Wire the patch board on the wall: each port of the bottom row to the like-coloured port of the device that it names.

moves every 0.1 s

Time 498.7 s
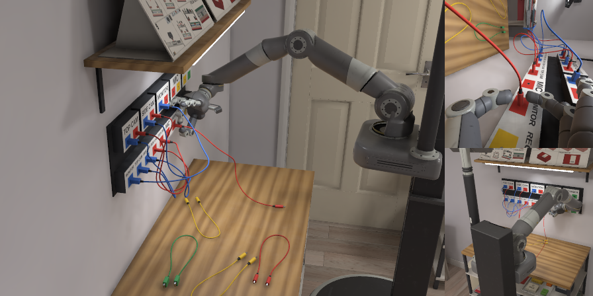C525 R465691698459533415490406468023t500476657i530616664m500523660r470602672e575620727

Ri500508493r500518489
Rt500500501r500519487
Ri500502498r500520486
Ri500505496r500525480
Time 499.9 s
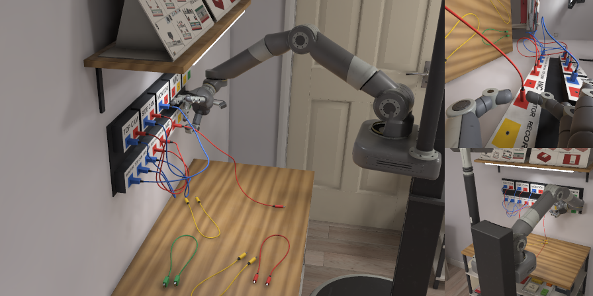C525 R472689704461538416485407465024t500475658i530623659m500523660r470602673e579614728

R545479504497500506500r500544458
R548493500499499503500r500502498
R547498494502497502500r500492509
R553499490506496503500r500491509
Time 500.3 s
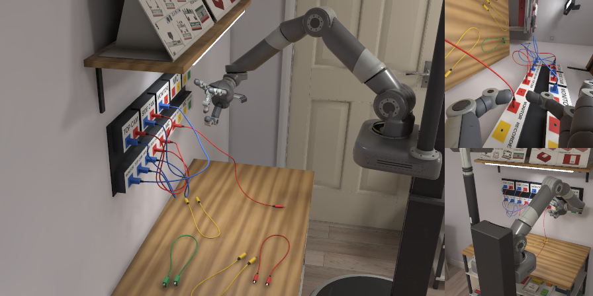C525 R491682704459535416492407465024t500475658i530622659m500523660r470634647e591598728

R558500484509494505500r500491509
R559503478512492505500
R556508473514491505500r500498502
R551510468515490506500
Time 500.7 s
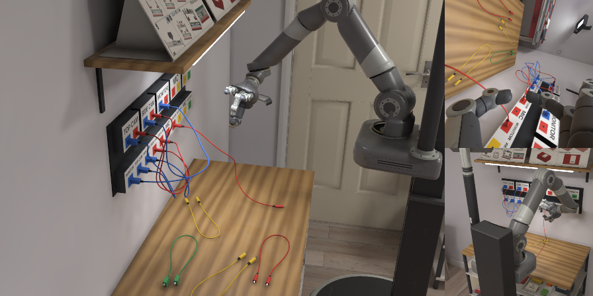C525 R515683695463546419504414449024t500475658i530622659m500523660r470625656e604583718

R543513463516489506500
R533517457517487506500
R522521452518486507500
R512523447518485507500
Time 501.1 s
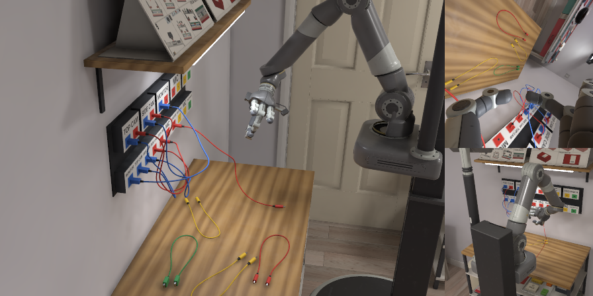C525 R530690677470561427524430432024t500475658i530622659m500523660r470625657e613575704

R506525443519484507500
R503526441519483506500
R502527440518482505500
R502528441517481505500
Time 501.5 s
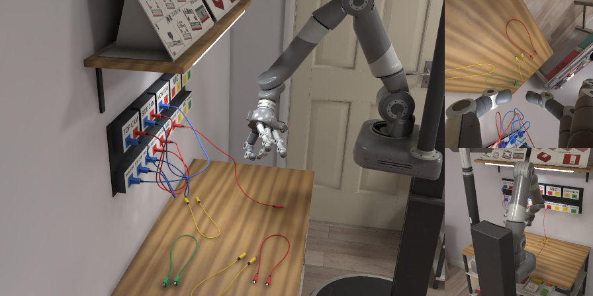C525 R532702652481578440548454426024t500475658i530622659m500523660r470625657e610574692

R501529442517480505500
R501531442516479504500
R501533443516479503500
R500535445516478503500
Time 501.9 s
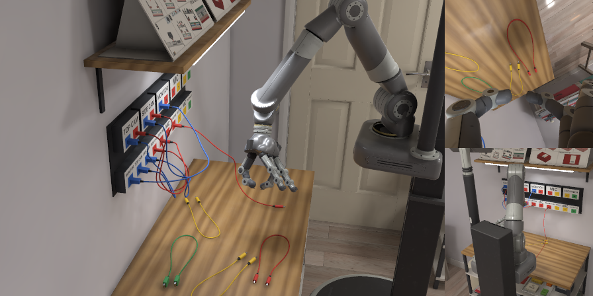C525 R533717627493590456573475437024t500475658i530622659m500523660r470625657e600581676

R500536445515476502500
R501538446515476500500
R500539449514477499500
R500539451512478498500
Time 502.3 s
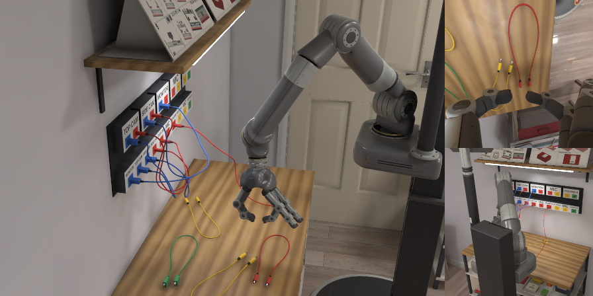C525 R533734603505597477592486464024t500475658i530622659m500523660r470625657e591596651

R500537458510481498500e494547445
R500534465507486499500e500543452
R500530472504491499500e499537466
R498525482502496500500e499529477
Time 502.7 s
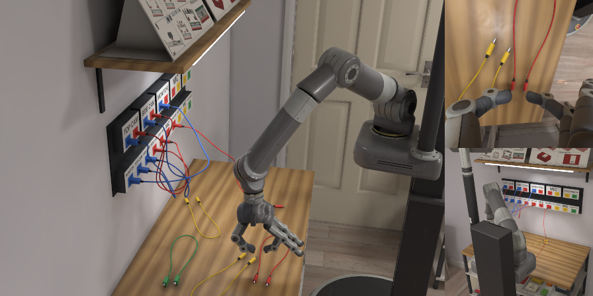C525 R533749587513599491598486484024t500475658i530622659m500523660r470625657e589616631

R497519490500498500500e501520485
R499510495e500510493
R500504498
hold
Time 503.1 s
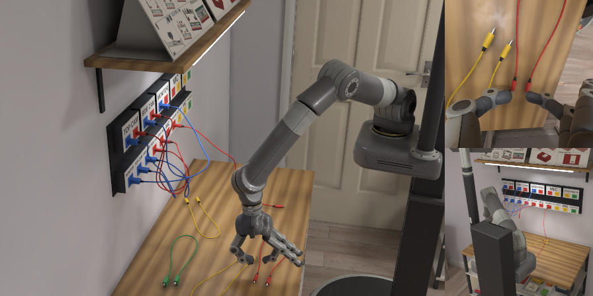C525 R532754584513599492598486486024t500475658i530622659m500523660r470625657e589622627

hold
hold
R500501500
R499504500500501501500
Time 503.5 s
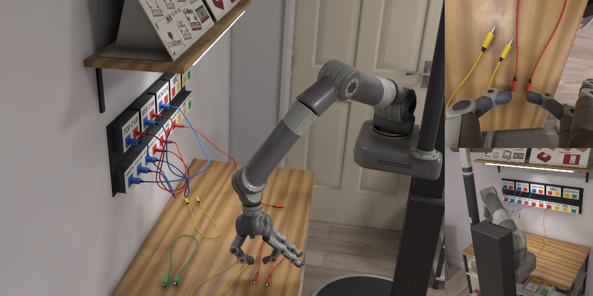C525 R532755584513599491598486486024t500475658i530622659m500523660r470625657e589622627

R499510500499501501500
R499515500498501501500
R498517500498501501500
R498517500499501502500
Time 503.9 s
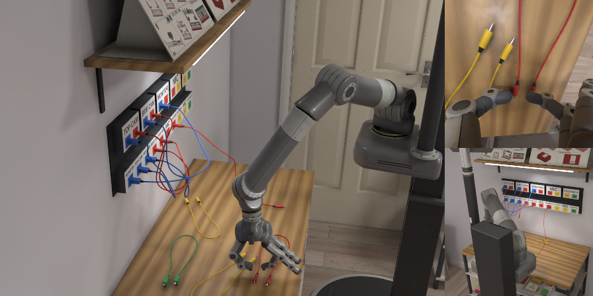C525 R531762584511599489598487484024t500475658i530622659m500523660r470625657e587625626

R499517500
R500515500
R500513500
R500510500
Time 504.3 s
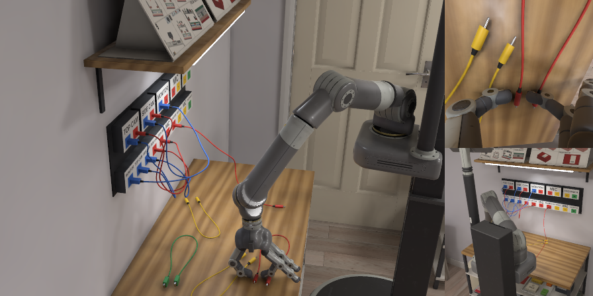C525 R531768584510599489598488484023t500476657i530622659m500523660r470625657e586630625

R500506500
R501505500t500499501
hold
Rt500498502
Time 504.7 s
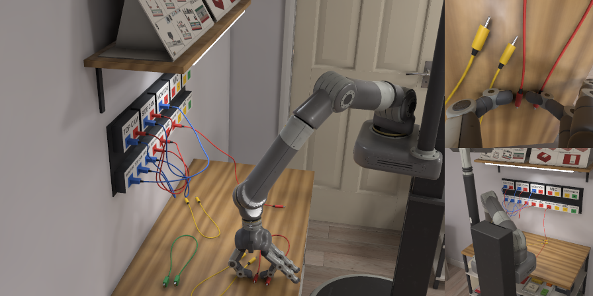C525 R531768584509599489598489484022t500477656i530622659m500522660r470625657e586630625

hold
Rt500497503m500500501
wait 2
R502505499t500502502i500502498m500496500
R503505499t500503501m500495500
Rt500503501m500495500
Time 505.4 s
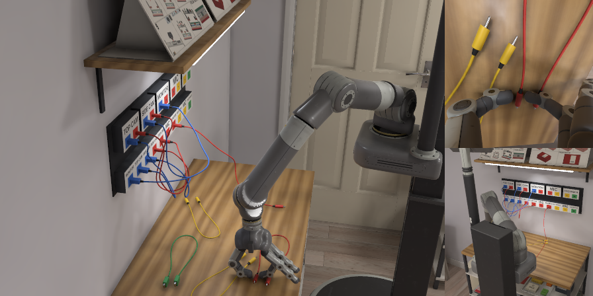C525 R531768584509599489598489484018t500478657i530622660m500519660r470625657e586630625

Rt500503501m500495500
R503504499m500496500
Rt500502501m500496500
Rt500503501m500496500
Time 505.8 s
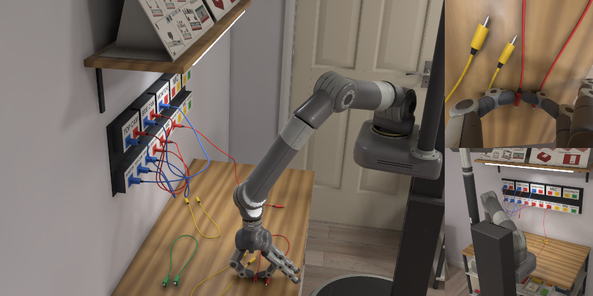C525 R531768584509599489598489484010t500481657i530621660m500515660r470625657e586630625

Rt500503501m500496501
Rt500503501m500496501
R502503500t500499500m500500501
R502500500t500501499i500502498m500496497r500498502
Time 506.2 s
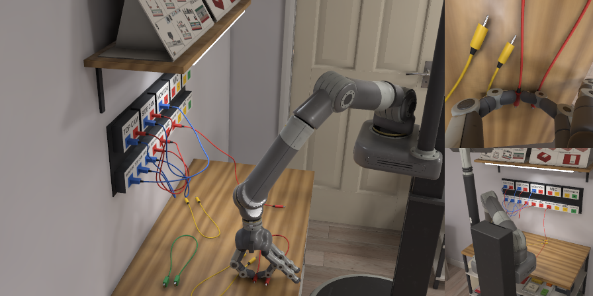C525 R531768584510599489598488484006t500483658i530621660m500512660r470625657e586630625

R502496500t500503499i500501499m500494497r500496504
R501486500500500500500i500500499m500495497r500495504
R500477500i500501499m500496499r500497502
R500475500i500501499m500495498r500499501e505482506
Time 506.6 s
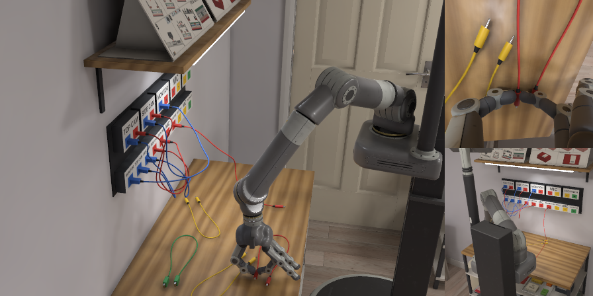C525 R532763584510599489598488484004t500483658i530618663m500511659r470620661e588626625

R500478500t500504498i500502498r500497502
R500485500t500505498i500502498m500493497r500496503
R500492500i500502498m500493496r500497502
R500497500t500506497i500503498m500492496r500497502
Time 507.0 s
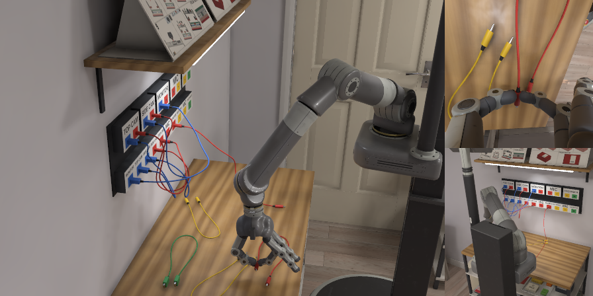C525 R532756584510599489598488484004t500484658i530616665m500511660r470617663e589621627

R500499500t500506497m500491495r500497502
hold
Rt500507496i500500499m500489494r500497502
hold
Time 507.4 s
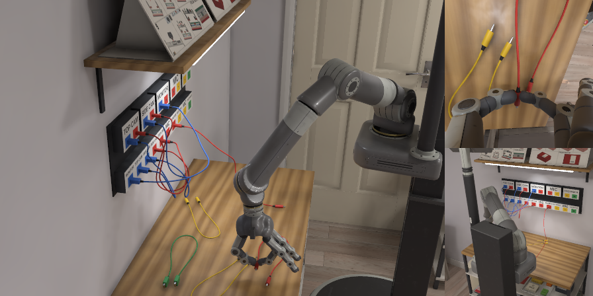C525 R532756584510599489598488484004t500484658i530618663m500511660r470614665e589621627

R499501499t500508495i500497502m500488493r500498502
R497503497t500509495i500494504m500487493r500498502
R493507492
R489511488i500494504m500485492r500497502
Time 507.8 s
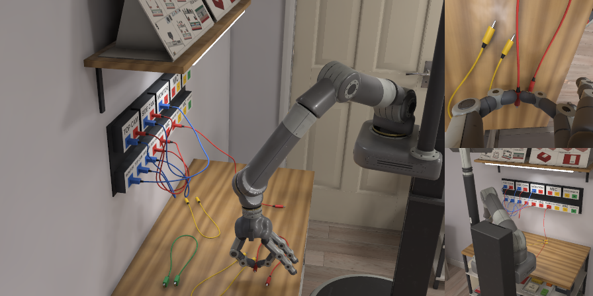C525 R530757582510599489598488484004t500484658i530613666m500511660r470612667e588624626

R488514487t500510494m500484491
R490516490
R494516494t500511494i500498502m500483490r500498501
R497515498
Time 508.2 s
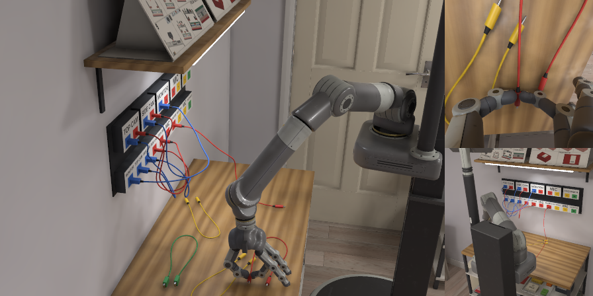C525 R526764577510599489598488484003t500484658i530610668m500511660r470609669e585634624

R499513500t500512493i500497502m500482489r500498501
R500511500m500481488r500498501
R501508500
R501505500t500513493i500498501m500479487r500498501
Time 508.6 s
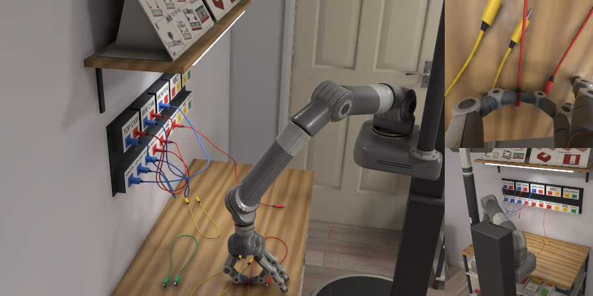C525 R526768577510599489598488484003t500485658i530607670m500511660r470607670e585637623

hold
Rt500513492i500498501m500478486r500498501
hold
Rt500514492i500497501m500477485r500497502
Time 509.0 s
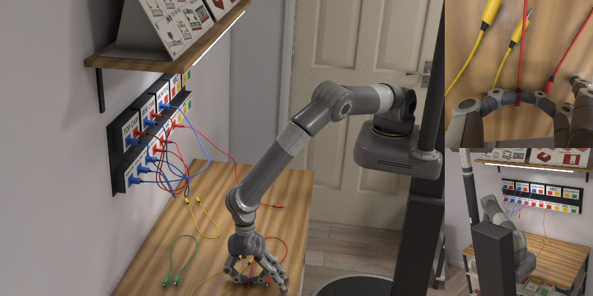C525 R526768577510599489598489484003t500485657i530604671m500511660r470605671e585637623

Rt500513492i500498501m500478486
Rt500506497i500499500m500489495r500499500
Rt500499500i500501500m500499500r500502499
R501505501t500498500m500501500
Rt500497500i500501500m500503500r500502499
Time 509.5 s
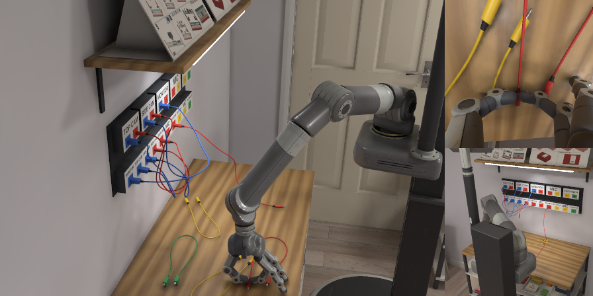C525 R526768577510599489598488484004t500484657i530605671m500511660r470605671e585637623

Rt500496500m500504500
Rt500491502i500506496m500510501r500507496
Rt500490502i500510493m500510500r500513491
Rt500489503i500513491r500514490
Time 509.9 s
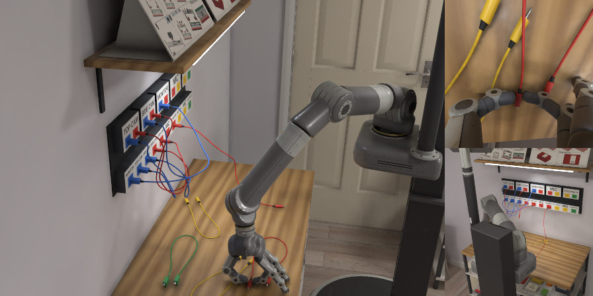C525 R526769577510599489598488484015t500481655i530610668m500520660r470611668e585637623

Rt500489504i500514489m500502500r500512491
Rt500490504i500510492m500499500r500508494
Rt500491504r500505496
Rt500491505i500503498
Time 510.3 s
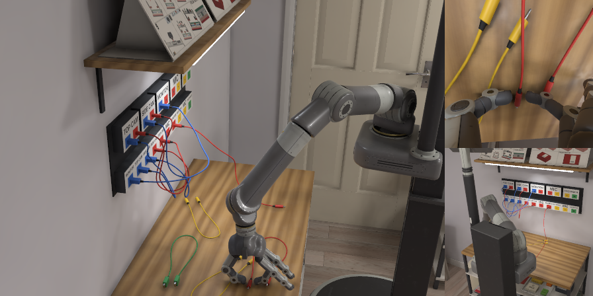C525 R526769577509599489598489484022t500476655i530623658m500521660r470624658e585637623

Ri500502499
Rt500493505r500501499
Rt500495505m500499500
Rt500503503m500495501
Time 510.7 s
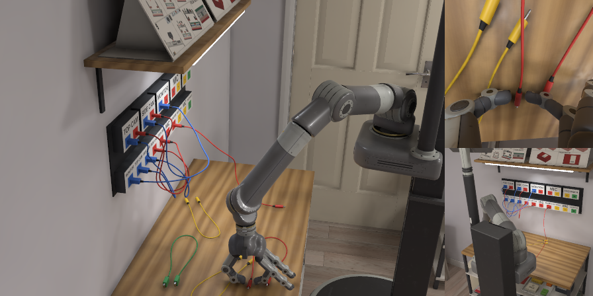C525 R526768577509599489598489484023t500475656i530625657m500521660r470623659e585637623

Rt500504502m500495500
Rt500504501m500495500
Rt500503501m500495500
Rt500503501m500495500
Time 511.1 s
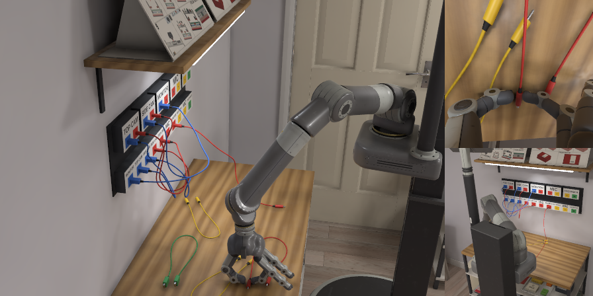C525 R525768577509599489598489484014t500479657i530624657m500516660r470623659e585637623

Rm500495500
Rt500503501m500495500
Rt500503501m500495500
Rt500499501m500498499
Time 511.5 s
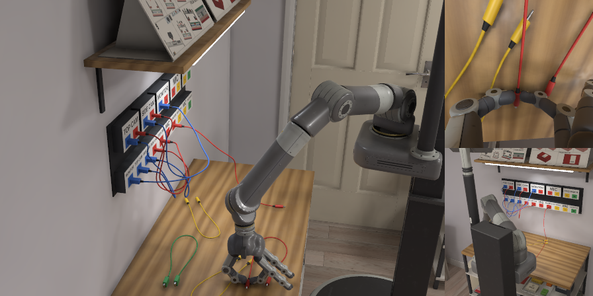C525 R525768577509599489598489484006t500482657i530624657m500511661r470623659e585637623

Rt500506497i500498502m500487492r500499500
Rt500513493i500494505m500477483r500496503
Rt500518490i500491508m500472478r500492506
Ri500491507m500473480r500493505
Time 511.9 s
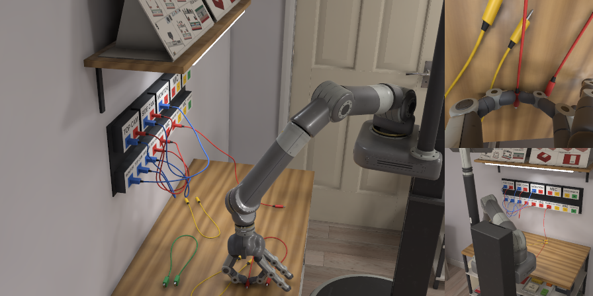C525 R525769577509599489598489484003t500482656i530620662m500509659r470615665e585637623

Rt500519490i500492506m500472480r500495503
Ri500492506r500498501
Ri500492505r500501499
Ri500492505r500503498
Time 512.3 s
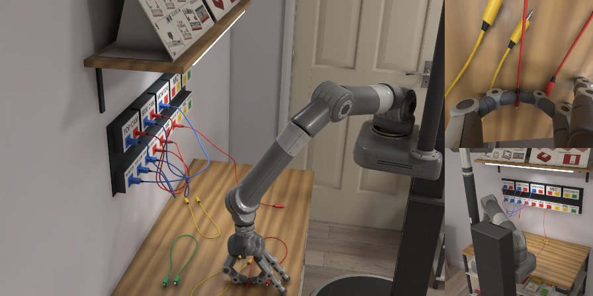C525 R525769577509599489598489484003t500483656i530610669m500509659r470604673e585637623

hold
R502503500t500518489i500494503m500471479
hold
R502500500i500494503
R502496500i500493504
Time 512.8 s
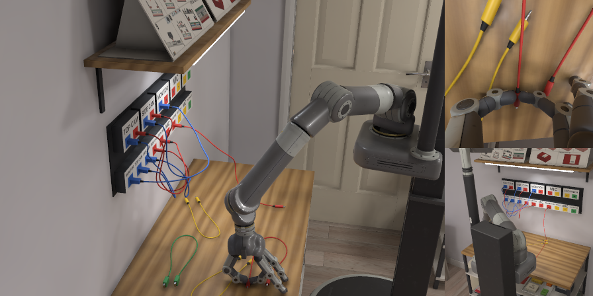C525 R526768577510599489598488484003t500483656i530604672m500509660r470605672e585637623

R501488500i500493504r500503498
R500479501
R500476500
R500476500e503483505
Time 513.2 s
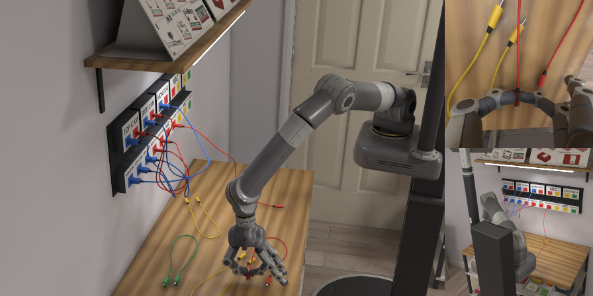C525 R526760577510599489598488484003t500483657i530598675m500509660r470604673e586632624

R500482500
R500490501
R500496500
hold
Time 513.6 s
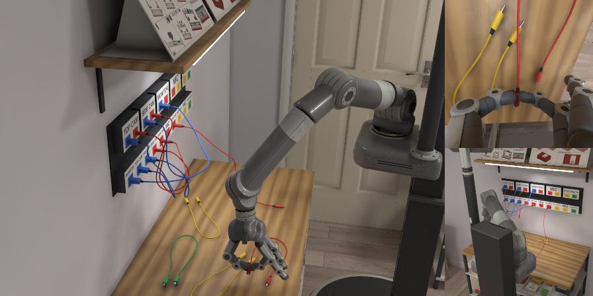C525 R526756577510599489598488484003t500483657i530598676m500509660r470604673e587628625

hold
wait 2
R501498500
R501495501
R501487502499501500500
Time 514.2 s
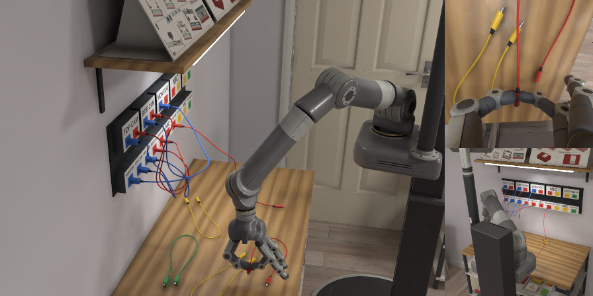C525 R526755577510599489598488484003t500483657i530598676m500509660r470604673e587627625

R502479505499502500500
R504470512497505501500
R507465519495509502500
R510460527493512502500
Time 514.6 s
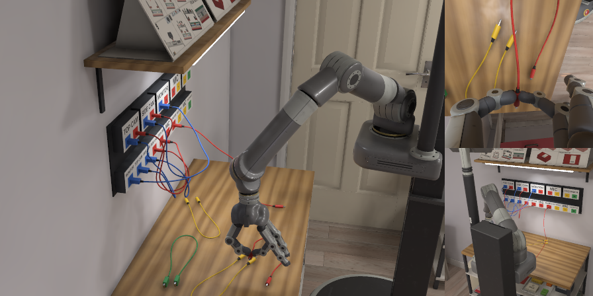C525 R528743582507598483597489477003t500483657i530598676m500509660r470604673e591614630

R512457532492514501500
R513456534491515501500e519449541
R514456535490516501500
R514456536490516500500
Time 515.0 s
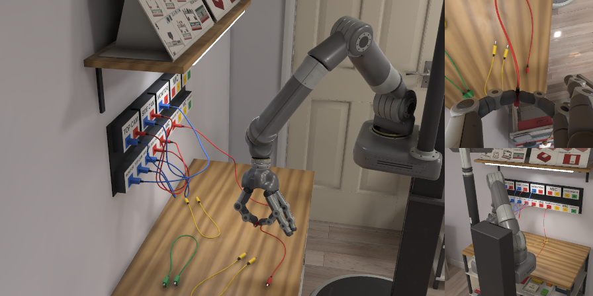C525 R533724596498595469589487457003t500483657i530598676m500509660r470605673e601591647

R514456535490515499500
R513457535489514498500
R512458537488514498500t500518488i500499500m500472480
R511460539488514497500
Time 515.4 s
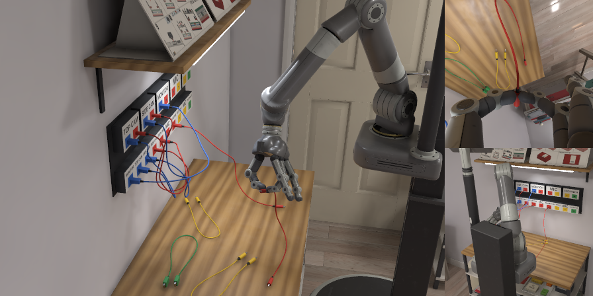C525 R539704612490588454577478440003t500483657i530597676m500509660r470605672e614576666

R511461540488514497500
R510462541488514497500i500498501
R510463542488513496500
R509464543488512495500
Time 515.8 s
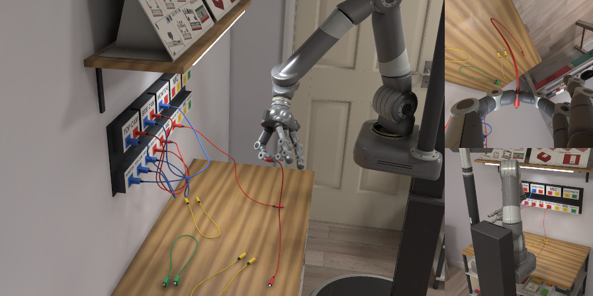C525 R543689627483581443564465431003t500483657i530596676m500509660r470605672e630568681

R508465544487512495500
R508466544486512495500
R509466544486512495500
R509465545486511494500
